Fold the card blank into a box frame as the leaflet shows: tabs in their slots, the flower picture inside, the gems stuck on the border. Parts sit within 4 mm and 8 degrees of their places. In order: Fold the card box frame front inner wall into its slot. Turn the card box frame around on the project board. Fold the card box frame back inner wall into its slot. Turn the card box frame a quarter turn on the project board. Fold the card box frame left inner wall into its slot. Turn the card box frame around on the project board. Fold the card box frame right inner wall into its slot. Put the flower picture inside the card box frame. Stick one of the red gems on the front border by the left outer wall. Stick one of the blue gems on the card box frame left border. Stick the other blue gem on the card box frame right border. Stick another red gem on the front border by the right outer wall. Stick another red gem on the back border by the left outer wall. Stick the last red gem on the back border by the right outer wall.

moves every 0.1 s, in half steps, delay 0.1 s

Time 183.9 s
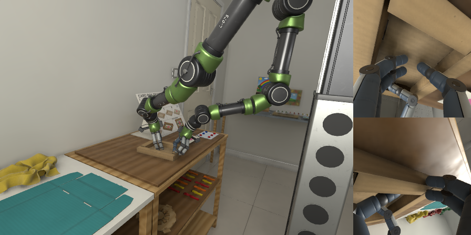C512 R505596482458583463536477410035t500475628i512528629m488527628e615516481 L486594499530595499502501600015t500517645i512485647m488484647e518498428

R496510502498498499500t500510496i500487496m500490499
R497510501497498498500t500511495i500486495 Li500497503
Rt500511495i500485495
Rt500512495i500484495m500493500
Rt500511495
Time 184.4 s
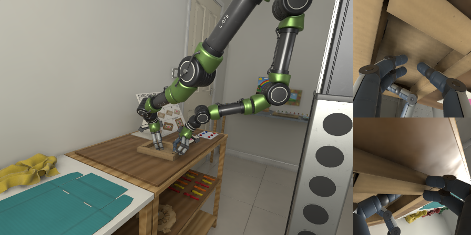C512 R505596482459582460537475411032t500476627i512528630m488523627e614516481 L486594499530595499502501600016t500517645i512484646m488484647e518498428

Rt500510496m500494501
Rm500495501
Rt500509496i500485494
Rt500507497i500489496m500497501
R497508501t500502499i500496499m500499500
R499506502503502499500t500499500i500501500m500501500
R499502502t500498500i500502500m500502500
R501500503t500497500i500503500m500503500 L503518495
R502498501t500497500i500504502m500504501 L503504495
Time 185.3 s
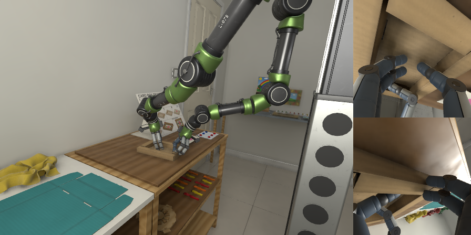C512 R505596482459582461537476410034t500475628i512529630m488523627e614516481 L486594499530595499502501600016t500517645i512484646m488484647e518498428

R502496501498500499500t500497500i500502500 L503484495
R501494498i500499500 L502462497
R505494496t500498500m500502501 L501442491
R514496492t500498501i500499500m500503502 L498430470i500501499
R521498489t500498501 L494434442i500502497
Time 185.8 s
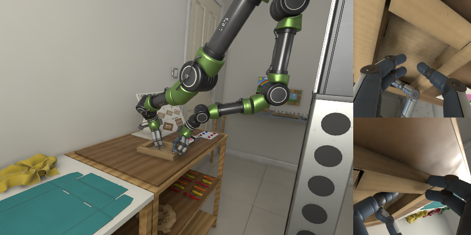C512 R505596482459582460536475410040t500471628i512531631m488527628e616516481 L485590499531595499503500600017t500517645i512482649m488484647e522502424

R526498488 L486448410
R530500486 L474462387
R534502484m500501500 L470472372
R531500484 L468478367t500504500i500496500m500496500
R527500487 L469480365t500513500i500488500m500488500
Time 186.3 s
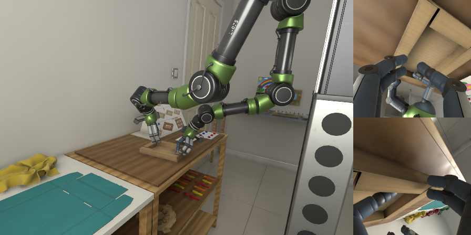C512 R511595480459582460537475410043t500469629i512530631m488529630e621515480 L482579482531595500503499600016t500517645i512484647m488484647e529509410

R523500491 L471480366t500520500i500480500m500480500
R512492496 L472480364t500521500i500478500m500478500
R504484498 L472480371
R497470501 L480486407t500508500
R496456502t500495504i500504503m500505504 Li500497500
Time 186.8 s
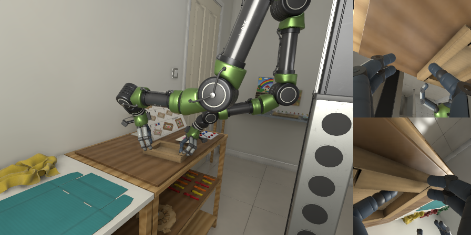C512 R514594478459582460537475410044t500469629i512530631m488530630e625515480 L475575454531595500503499600059t500539646i512462647m488462647e534513398

R496444502t500489513i500511512m500511513
R493438503
R496454502t500493508
R499474502
hold
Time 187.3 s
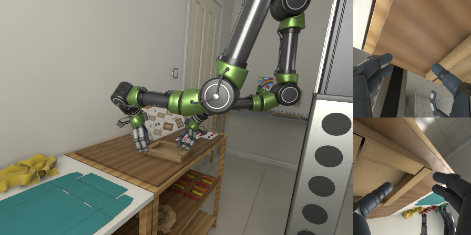C512 R513584479459582460537475410066t500458641i512541642m488541642e626515480 L474574448531595500503499600066t500542646i512459647m488459647e535513397

hold
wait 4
R504498498
hold
hold
hold
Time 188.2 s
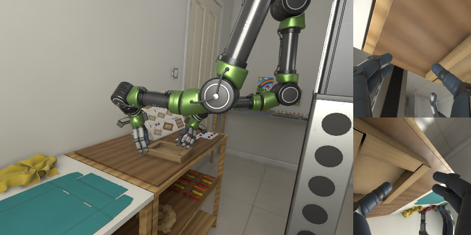C512 R513583479459582460537475410066t500458641i512541642m488541643e627515480 L474574448531595500503500600066t500542646i512459647m488459647e535513397

hold
R474482512479532511500t500492504i500508504m500509504
R447464528456566522500t500486504i500513504m500517504
R429450550439590530500t500479503i500522503m500519503
R426444565432600533500t500484501m500516501
